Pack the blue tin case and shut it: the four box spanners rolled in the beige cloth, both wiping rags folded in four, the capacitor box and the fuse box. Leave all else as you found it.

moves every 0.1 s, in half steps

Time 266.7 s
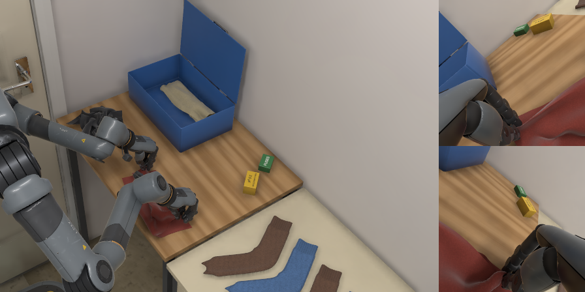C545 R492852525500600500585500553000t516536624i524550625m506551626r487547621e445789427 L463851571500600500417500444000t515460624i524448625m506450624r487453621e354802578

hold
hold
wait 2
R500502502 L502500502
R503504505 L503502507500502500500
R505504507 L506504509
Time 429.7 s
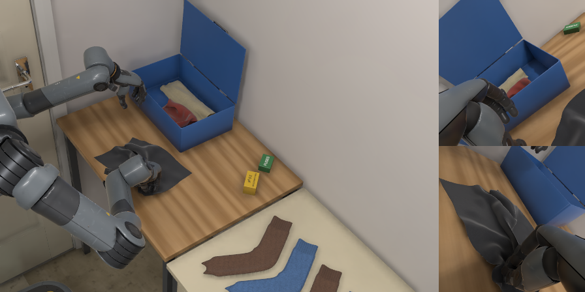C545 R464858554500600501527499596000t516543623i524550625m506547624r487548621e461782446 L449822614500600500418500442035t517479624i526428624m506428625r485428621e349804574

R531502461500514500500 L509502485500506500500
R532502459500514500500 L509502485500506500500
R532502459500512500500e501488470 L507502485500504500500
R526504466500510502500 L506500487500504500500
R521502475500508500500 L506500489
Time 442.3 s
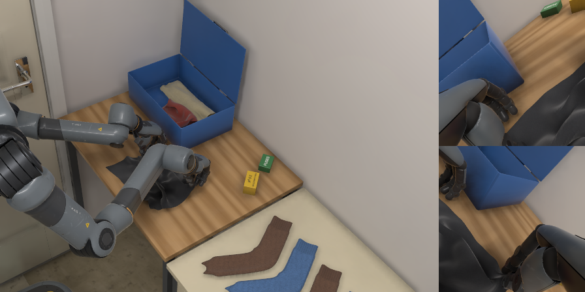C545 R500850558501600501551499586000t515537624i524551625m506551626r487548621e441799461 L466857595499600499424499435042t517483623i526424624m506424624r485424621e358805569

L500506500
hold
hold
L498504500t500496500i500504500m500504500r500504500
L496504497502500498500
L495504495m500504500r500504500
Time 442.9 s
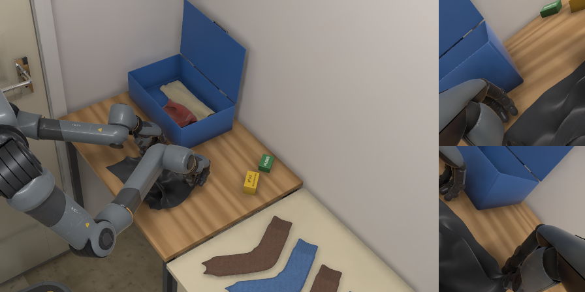C545 R500850558501600501551499586000t515537624i524551625m506551626r487548621e441799461 L466857594500600499424499435038t517481623i526427624m506427624r485427621e358805569

L492504497t500496500i500504500m500504500r500504500
L494506497t500497500m500504500r500504500
L494506497t500497500i500504500m500504500r500504500
L494506497i500503500m500504500r500504500
L492504497t500498500i500503500m500504500r500504500
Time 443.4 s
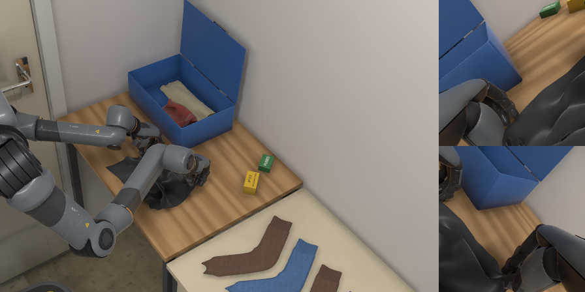C545 R500850558501600501551499586000t515537624i524551625m506551626r487548621e441799461 L465857593500600500424500435027t516476623i525432624m506432624r486432621e356805568

L492504497t500498501i500503501m500504501r500504500
L494504497t500498501i500504500m500504500r500504500
L494506497t500498501i500504500m500505500r500504500
L492506497t500497501i499506500m500506500r500504500
L492506497t500497500m500505500r500504500
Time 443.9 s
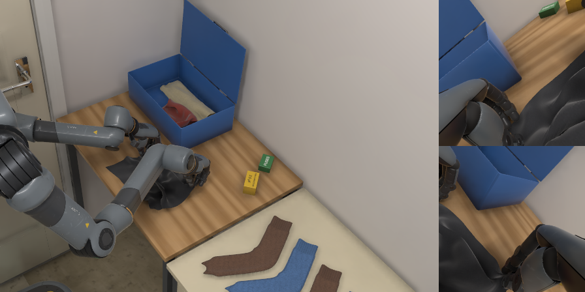C545 R500850558501600501551499586000t515537624i524551625m506551626r487548621e441799461 L464857592500600500424500435016t517470623i525437625m506439625r486438621e355806568

L494506497t500497500i500505500m500505500r500504500
L494506497t500496500i499506499m500506499r500504500
L492506497i499506500m500506500r500504500
Lt500497501i500505500m500505500r500504500
Lt500497500i500505500m500505500r500504500
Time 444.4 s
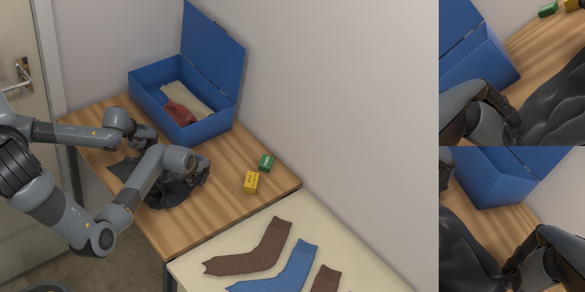C545 R500850558501600501551499586000t515537624i524551625m506551626r487548621e441799461 L463857592500600500424500435001t517464623i524445625m506447625r487444621e354806567

Lt500497501i499506500m500505500r500504500
Lt500495500i499506499m500504500r500505500
Lt500495500r500505500
Lt500493499r500504500
Lt500492499r500503500
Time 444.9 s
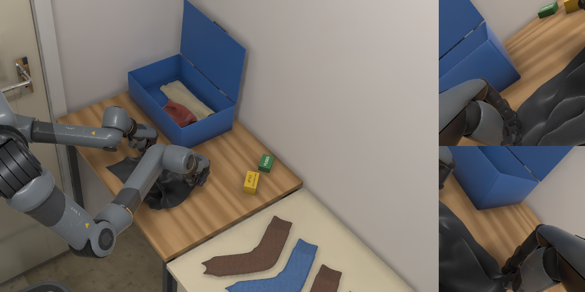C545 R500850558501600501551499586000t515537624i524551625m506551626r487548621e441799461 L463857591500600500424500435000t517462624i524450625m506452625r487451621e354806567

Lt500492499
Lt501488496i500506498m500504498
Lt503480492i499511496m500506497
L498502502t502488495i500505498m500500499r500494501
L498492502t501509500i501487502m500485501r498479502
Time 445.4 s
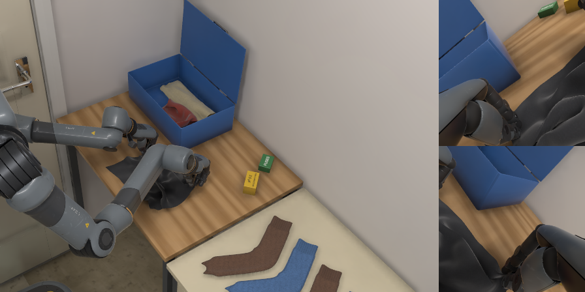C545 R500850558501600501551499586000t515537624i524551625m506551626r487548621e441799461 L463857591500600500424500435000t516458624i524450625m506452625r487452621e353806567

L499484504t501525501i503470501m500472501r497468502e496498509
L499480504t500530500i503468501m500469501r497470500
L498484502t500526499m500480499r498482498
Li501488498m500487499r499492498
Lr500496499
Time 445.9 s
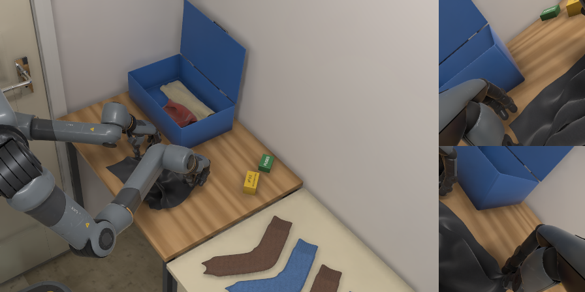C545 R500850558501600501551499586000t515537624i524551625m506551626r487548621e441799461 L462853592500600500424500435054t517489624i527418626m506419625r484417621e353806568

Lt500502500m500496499
Li500499499
hold
R498494498 L500496500500502498500
R497482495502502500500 L500494502498504498500
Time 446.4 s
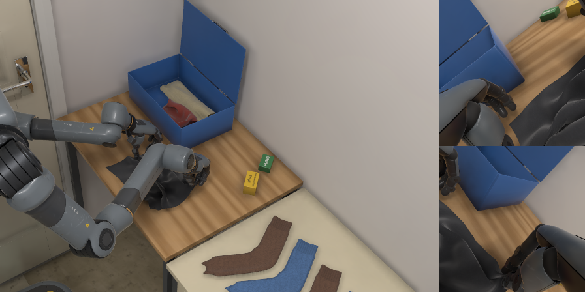C545 R500849558501600501551499586000t515537624i524551625m506551626r487548621e441799461 L462853592501600500423501436060t517491624i527415625m506415624r484415621e353806568

R495468493502502498500 L497492504497506495500
R493454493502502498500 L497488504495508493500
R493446493504504499500 L495484505495510491500
R494446491505504497500 L495484507495510491500
R495448491505504497500m500487493 L495486505493510493500
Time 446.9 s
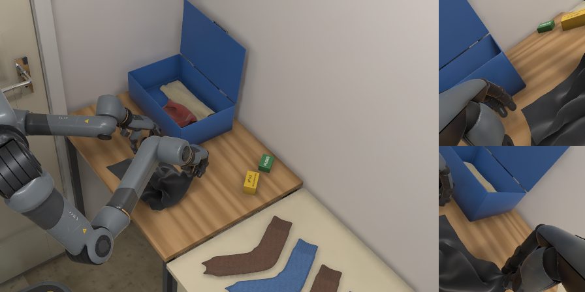C545 R499837556503600504554495584000t515537624i524551625m506551626r487548621e440800457 L462850593507600496419503442060t517491624i527415624m506415624r484415621e348805571

R495448493504504499500 L497486506493510493500
R495448493504504499500 L497484506495510491500
R495446493503504496500 L497484506495510491500
R493446495503504496500 L495486505494510491500
R493446495505504497500 L495486505494510491500
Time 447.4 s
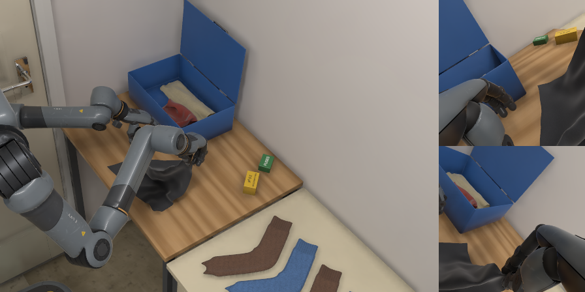C545 R497821554506599509557489581000t515537624i524551625m506551626r487548621e440800455 L461845595515598488413507451060t517491624i527415624m506415624r484415621e344804574

R495446493505504497500 L498486502494510491500
R495448493504504499500 L498486500494510491500
R495446493504504499500 L499488496494508491500
R495446493503504496500 L499490494494506491500
R495446493503504496500 L500492490494506491500
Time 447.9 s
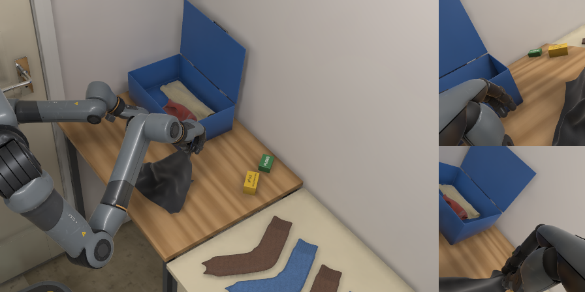C545 R496808552509599512560485579000t515537624i524550625m506551626r487548621e441799454 L461842594521596482411511457060t517491624i527415624m506415624r484415621e339803577

R495446493505504497500 L500492490492508490500
R495446493505504497500 L500492490492508490500
R493446493505504497500 L500492490492506490500
R495452495 L500492490494506491500
R497462495502502498500 L499494492495504493500
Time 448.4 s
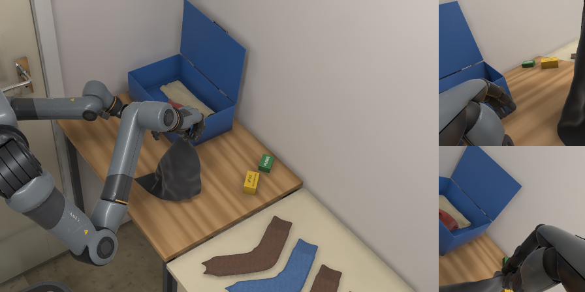C545 R495792550513598516562480576000t515537624i524550625m506551626r487548621e443798456 L461840590528592473409517462060t517491624i527415624m506415624r484415621e336802579

R498476498 L501498496497504495500
R498490498500502500500
hold
hold
hold
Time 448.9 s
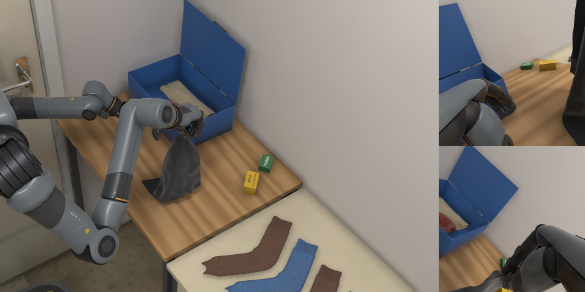C545 R495790550513598516563479575000t515537624i524550625m506551626r487548621e444798456 L461840590529591472409518463060t517491624i527415624m506415624r484415621e336802579

hold
hold
hold
hold
R500500500
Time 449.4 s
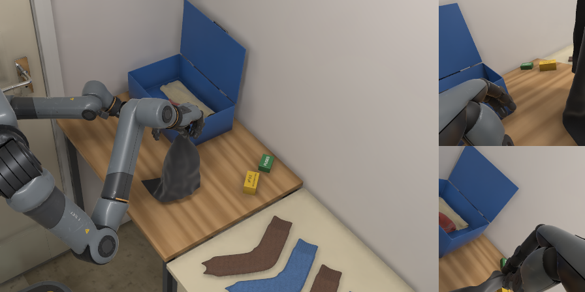C545 R495790550513598516563480575000t515537624i524550625m506551626r487548621e444798456 L461840590529591472409518463060t517491624i527415624m506415624r484415621e336802579

hold
hold
hold
hold
hold
hold
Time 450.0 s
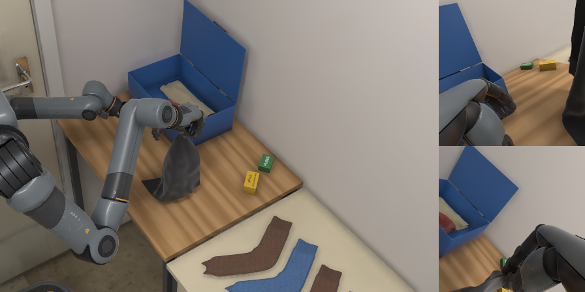C545 R495790550513598516563480575000t515537624i524550625m506551626r487548621e444798456 L461840590529591472409518463060t517491624i527415624m506415624r484415621e336802579

hold
hold
hold
hold
hold
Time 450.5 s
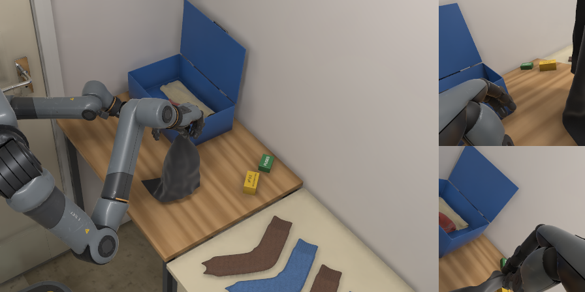C545 R495790550513598516563480575000t515537624i524550625m506551626r487548621e444798456 L461840590529591472409518463060t517491624i527415624m506415624r484415621e336802579

hold
hold
hold
hold
R500492498498492498500
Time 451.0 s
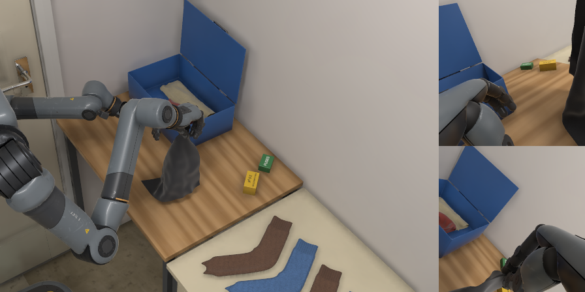C545 R495790550513598516562480576000t515537624i524550625m506551626r487548621e444798456 L461840590529591472409518463060t517491624i527415624m506415624r484415621e336802579

R501484496497484495500
R501474494497478493500
R501470492495474493500
R501468492493472493500
R501466492493472493500
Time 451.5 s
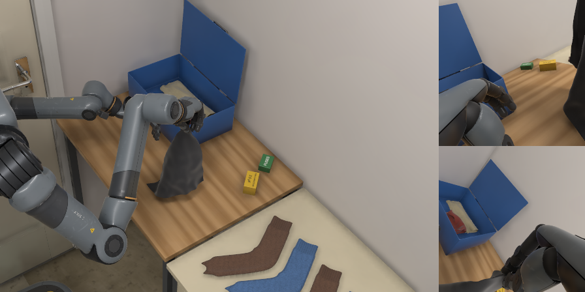C545 R495783549516598515544480587000t515537624i524550625m506551626r487548621e449794454 L461840590529591472409518463060t517491624i527415624m506415624r484415621e336802579

R501466492495470491500
R501466492495470491500
R501470492493472493500
R501472492493472493500
R501480494493472493500
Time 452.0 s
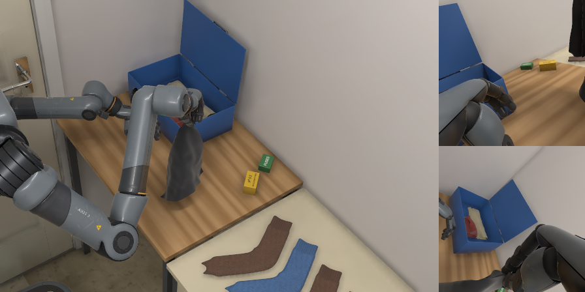C545 R496774546520597514514483597000t515537624i524550625m506551626r487548621e456788453 L461840590529591472409518463060t517491624i527415624m506415624r484415621e336802579

R501488494493472493500
R499494496494470491500
R499494496494470491500
R501494494494472491500
R501496494494472491500
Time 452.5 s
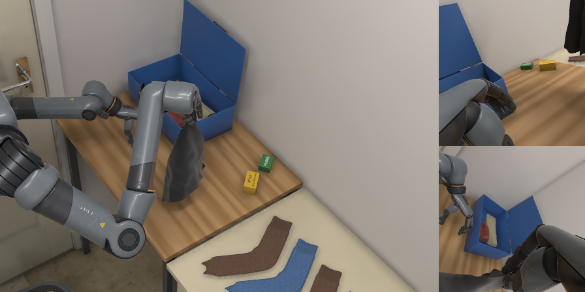C545 R496772545525596514488488599000t515537624i524550625m506551626r487548621e461783452 L461840590529591472409518463060t517491624i527415624m506415624r484415621e336802579

R499496496493472493500
R499496496493472493500
R501496496494472491500
R501496496494472491500
R499496496493478493500
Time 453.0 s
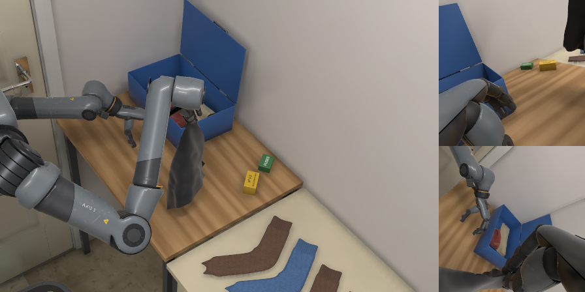C545 R496771544529594516459498591000t515537624i524550625m506551626r487548621e465779452 L461840590529591472409518463060t517491624i527415624m506415624r484415621e336802579

R499496496495484495500
hold
R500500500500498500500
hold
hold
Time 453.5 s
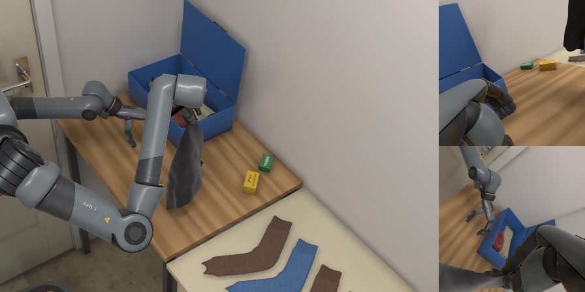C545 R496771544530594516455500589000t515537624i524550625m506551626r487548621e466777452 L461840590529591472409518463060t517491624i527415624m506415624r484415621e336802579

hold
L503496496
L514480488498508500500e512498510
L529458473494522497500e529494519
L537442462495532495500e541490523
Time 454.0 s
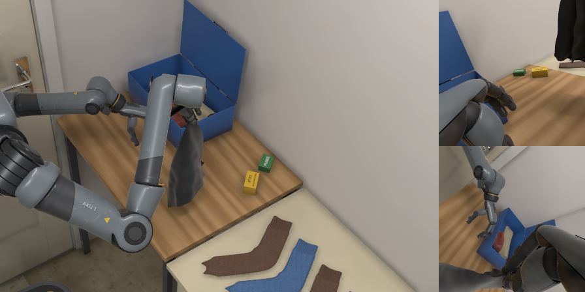C545 R496771544530594516455500589000t515537624i524550625m506551626r487548621e466777452 L465834585527590466406518473060t517491624i527415624m506415624r484415621e339801581

L536438456495534493500e541490523
L525450462497526495500e531492518
L512472480498514498500e517496509
L503490494
hold
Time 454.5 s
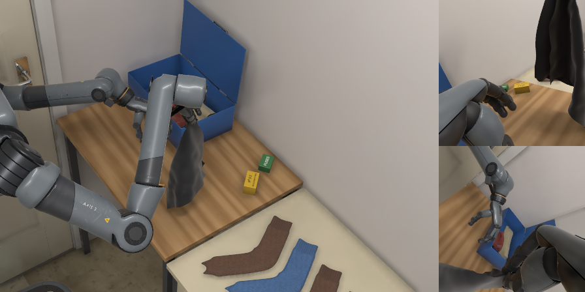C545 R496771544530594516455500589000t515537624i524550625m506551626r487548621e466777452 L469825579524589461403521488060t517491624i527415624m506415624r484415621e346799585

hold
hold
hold
hold
hold
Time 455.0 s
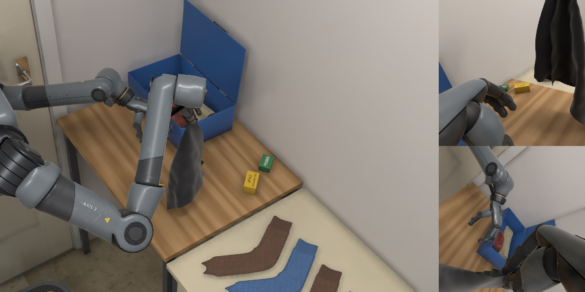C545 R496771544530594516455500589000t515537624i524550625m506551626r487548621e466777452 L469825579524589461403521487060t517491624i527415624m506415624r484415621e346799585

hold
hold
hold
hold
hold
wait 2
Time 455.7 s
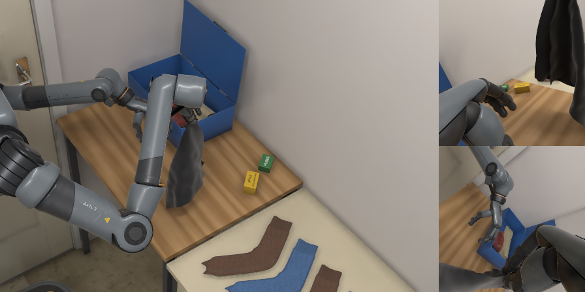C545 R496771544530594516455500589000t515537624i524550625m506551626r487548621e466777452 L469825579524589461403520487060t517491624i527415624m506415624r484415621e346799585

hold
hold
hold
hold
hold
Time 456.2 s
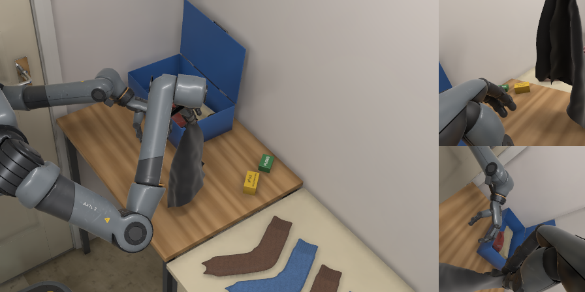C545 R496771544530594516455500589000t515537624i524550625m506551626r487548621e466777452 L469825579524589461403520487060t517491624i527415624m506415624r484415621e346799585

hold
hold
L514498492498502500500t500497500i500503500m500503500r500503500
L529496485494502499500t500495500i499505500m500505500r500505500
L543494477492502499500t500495500i499505500
L554494471492502499500t500495500i500505500m500505500r500505500
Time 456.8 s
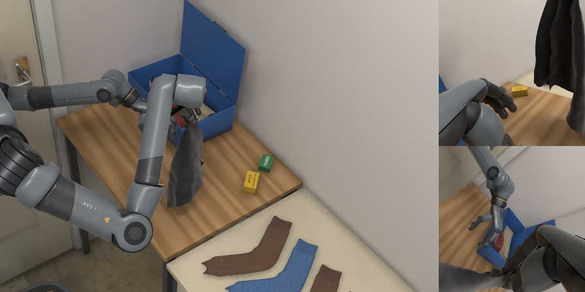C545 R496771544530594516455500589000t515537624i524550625m506551626r487548621e466777452 L474824577524587458403521488053t517488624i527419625m506419624r484418621e351799585

L558494470486502498500t500496500i500505500m500505500r500505500
L558494472478504496500t500496500
L556494473472504495500t500495500i500503500m500501500
L553494475470506495500t500499500i500501500m500501500
L546496480474506495500t500497500i500502500m500501500
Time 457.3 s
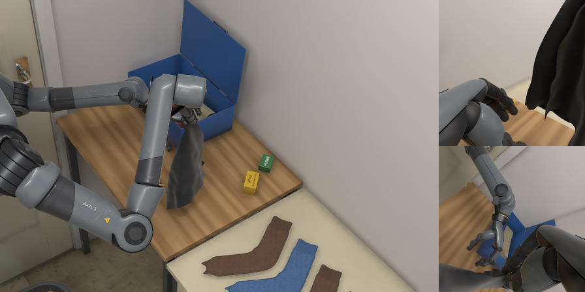C545 R496771544530594516455500589000t515537624i524550625m506551626r487548621e466777452 L491823567523576439403521488041t517482624i526425625m506424624r485424621e367797583

L533498486480504497500t500501500i500499500m500500501
L516500493488500498500i500499500
hold
Lm500500499
Lm500500499
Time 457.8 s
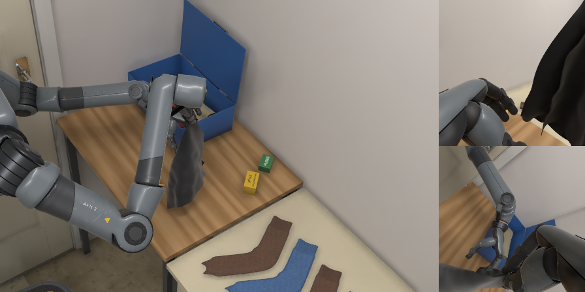C545 R496771544530594516455500589000t515537624i524550625m506551626r487548621e466777452 L495822565524569431403521488042t517483624i526424625m506424625r485424621e371796582

L500500500
hold
hold
hold
hold
hold
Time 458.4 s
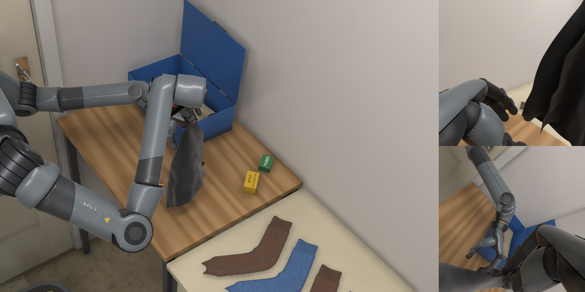C545 R496771544530594516455500589000t515537624i524550625m506551626r487548621e466777452 L495822565524569432403521487042t517483624i526424625m506424624r485424621e371796582

hold
hold
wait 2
L499500496496496499500t500497500i500502500m500502500r500503500
L499502492490494500500i500501500m500501500
L499504486484490501500t501491499i500505500m500502500
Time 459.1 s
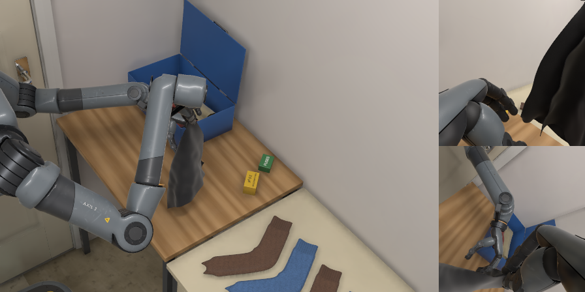C545 R496771544530594516455500589000t515537624i524550625m506551626r487548621e466777452 L495822564525567430403521485041t517482624i526425625m506424624r485425621e371797581

L498506479480486500500t500499500i500501500m500500501
L498506477478484498500t500494499i500504500m500502500e481516480
L500504478478486498500t499503500i500499500m500501500e481510491
L505506470480488498500e492508486
L513508464482490499500e500506486
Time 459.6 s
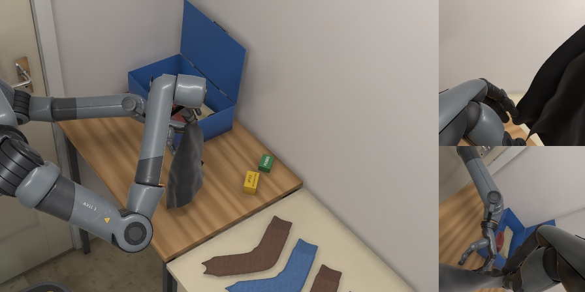C545 R496771544530594516455500589000t515537624i524550625m506551626r487548621e466777452 L495823558534553422406517470034t517477623i526428625m506426624r485426621e367800576

L520508455486494498500e510500492
L523510453488496498500e514496499
L519508461490496498500e514494502
L513506472492496499500e509494506
L506502487e505496505
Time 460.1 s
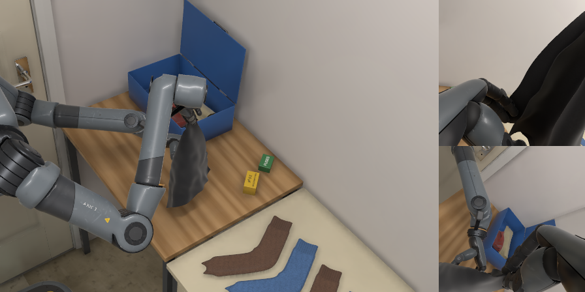C545 R496771544530594516455500589000t515537624i524550625m506551626r487548621e466777452 L501825546539542418408514463037t516480623i526426625m506426624r485426621e370799575

hold
hold
hold
hold
hold
